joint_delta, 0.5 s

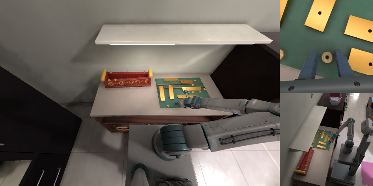R joints 89 62 49 134 55 -15 41, 404 -193 26, 46 19 -87, 40 -92 1, 32. Torso joints 535. Base. Camera -5 150 775, 57 0 -82, 1 -100 0

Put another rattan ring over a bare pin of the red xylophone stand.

R502507501499496494499485
